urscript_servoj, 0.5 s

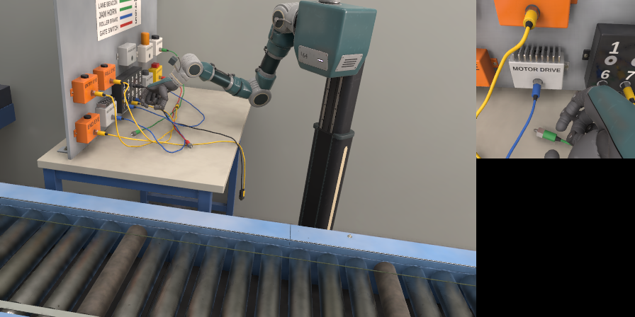R joints -4 22 17 115 13 -71 64, 503 -364 950, 45 31 -84, 52 -86 -4, 13, tips 18 27 106, 18 66 107, 7 44 74, -10 40 66, -22 40 59. Torso joints 804. Base. Camera 1139 989 1486, -56 -71 -43, -81 58 9
servoj([-0.0775, 0.3917, 0.3041, 2.0074, 0.2270, -1.2356, 1.1233])
rq_move(221)
set_thumb([0.018, 0.027, 0.106])
set_index([0.018, 0.066, 0.107])
set_middle([0.007, 0.044, 0.074])
set_ring([-0.010, 0.040, 0.066])
set_little([-0.022, 0.040, 0.059])
set_torso([0.804])
set_base([0.000, 0.000, 0.0000])

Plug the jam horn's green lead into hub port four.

servoj([-0.1696, 0.4988, 0.2833, 1.8167, 0.5412, -0.9234, 0.8232])
rq_move(222)
set_thumb([0.017, 0.027, 0.106])
set_middle([0.007, 0.043, 0.073])
set_base([0.000, 0.000, -0.0002])
